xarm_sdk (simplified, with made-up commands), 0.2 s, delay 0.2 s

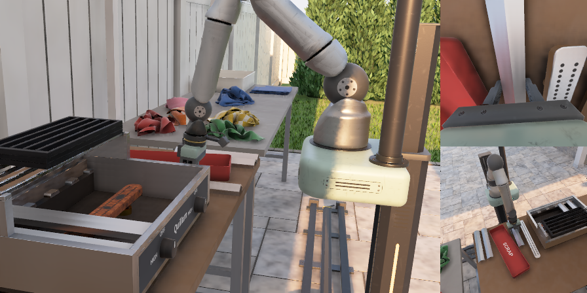R 455 25 -11, 9 0 -100, 1 100 0, 50. Camera 111 1259 441, 20 -95 -26, -98 -21 3
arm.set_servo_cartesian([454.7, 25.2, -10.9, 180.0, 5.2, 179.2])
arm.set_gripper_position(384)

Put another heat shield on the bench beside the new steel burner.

arm.set_servo_cartesian([454.7, 25.2, -11.9, 180.1, 5.2, 179.2])
arm.set_gripper_position(499)
